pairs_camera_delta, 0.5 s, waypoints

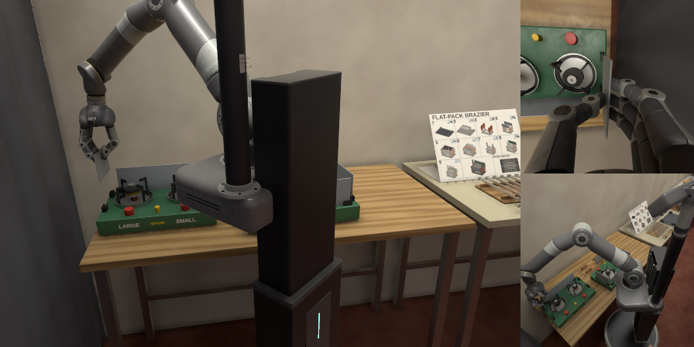R -558 -68 1352, -7 94 34, -99 -3 -13, 0, tips 0 -12 175, 30 8 178, 0 8 177, -30 8 177. Base. Camera 656, -3 -93 -36

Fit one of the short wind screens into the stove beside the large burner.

position x=+1 y=+67 z=+26 rotation rx=+0.1 ry=-1.8 rz=-0.3 thumb thumb_x=+0 thumb_y=+32 thumb_z=-20 index index_x=+0 index_y=-20 index_z=-10 middle middle_x=+0 middle_y=-16 middle_z=-8 ring ring_x=+0 ring_y=-19 ring_z=-9
